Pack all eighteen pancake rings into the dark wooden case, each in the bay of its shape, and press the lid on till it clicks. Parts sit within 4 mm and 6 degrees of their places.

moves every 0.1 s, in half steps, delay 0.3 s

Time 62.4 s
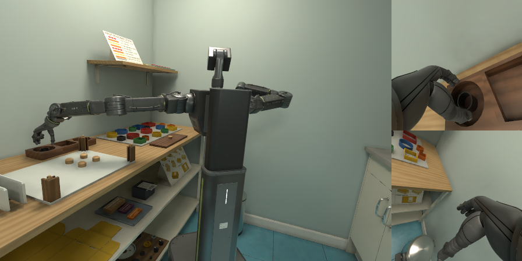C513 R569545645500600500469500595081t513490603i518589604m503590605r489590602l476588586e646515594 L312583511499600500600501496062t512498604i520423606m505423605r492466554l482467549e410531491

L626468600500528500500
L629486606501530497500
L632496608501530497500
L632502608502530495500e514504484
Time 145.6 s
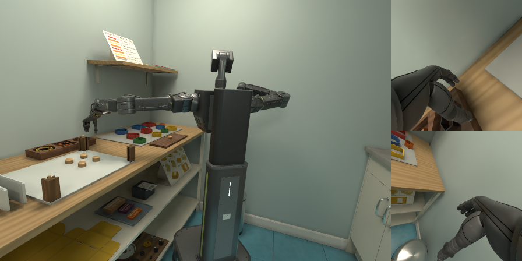C513 R575545665500600500468500595081t513490603i518589604m503590605r489590602l476588586e651517615 L341582586499600500590501456062t512498604i520423606m506423605r492466555l482467550e412530518

L568496640500514500500
L557500615500512500500e487474578
L543502581e494480559
L526500543502506499500e497486535
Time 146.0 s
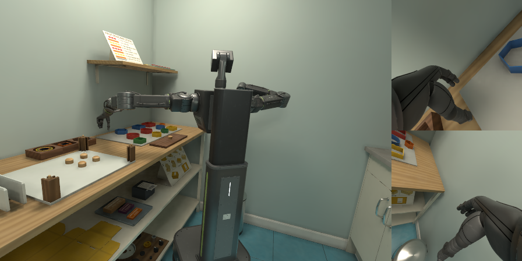C513 R575545665500600500468500595081t513490603i518589604m503590605r489590602l476588586e652517615 L351582608499600501587501450062t512498604i520423606m506423605r492466555l482467550e409526530

L513500518
L504498504
hold
hold
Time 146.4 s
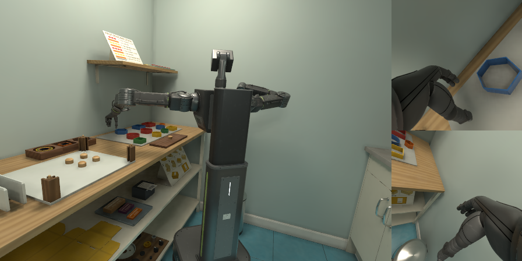C513 R575545665500600500468500595081t513490603i518589604m503590605r489590602l476588586e652516614 L356582618499600501585501447062t512498604i520423606m506423605r492466555l482467550e407523538

hold
hold
hold
L500498496
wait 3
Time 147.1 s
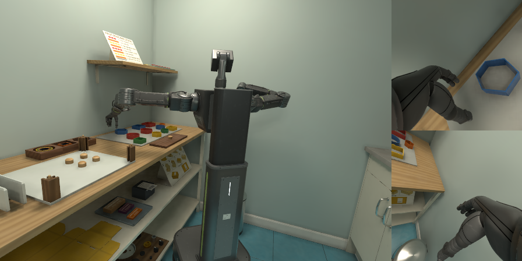C513 R575545665500600500468500595081t513490603i518589604m503590605r489590602l476588586e652516614 L356582619499600501584501446062t512498604i520423606m506423605r492466555l482467550e407523538

B500500499
B500500491
B500499475
B500499458
B500498444
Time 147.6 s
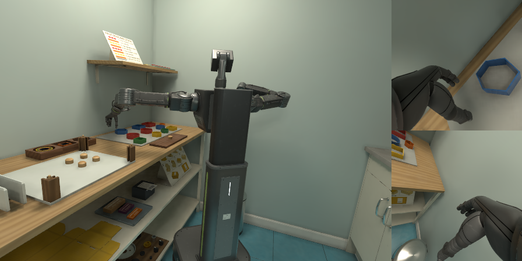C513 R576545665500600500469500595081t513490603i518589604m503590605r489590602l476588586e652516614 L356582620499600501584501446062t512498604i520423606m506423605r492466555l482467550e407523539

B501498434
B501498430
B500498433
B500498442
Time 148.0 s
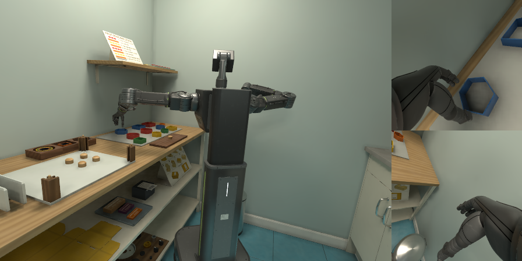C513 R590545660500600500481500598081t513490603i518589604m503590605r489590602l476588586e662516597 L367582642499600501577501436062t512498604i520423606m506423605r492466555l482467550e408523559

B500498454
B500499470
hold
hold
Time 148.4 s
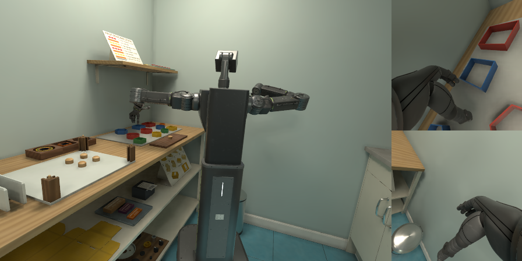C513 R611545649500600500498500600081t513490603i518589604m503590605r489590602l476588586e669516575 L388582671499600501564501423062t512498604i520423606m506423605r492466555l482467550e413523581

hold
hold
hold
L515494513500502500500
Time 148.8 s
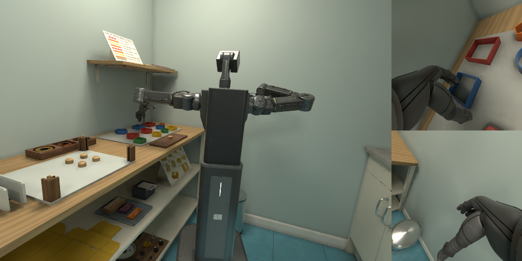C513 R615545646500600500502500600081t513490603i518589604m503590605r489590602l476588586e670516573 L393582677499600501561501421062t512498604i520423606m506423605r492466555l482467550e414523584

L530492534500504500500
L555492564500508500500
L575494592500510500500
L592498608500512500500
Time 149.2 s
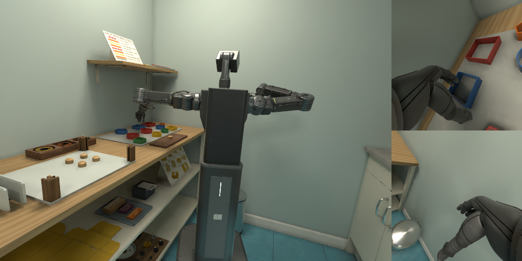C513 R615545646500600500502500600081t513490603i518589604m503590605r489590602l476588586e670516573 L394582678500600501561501421062t512498604i520423606m506423605r492466555l482467550e414523585

L597502615501512502500
L600508615501512502500e571496615
L597512615503512501500e581504618
L597516615503514501500e594512616
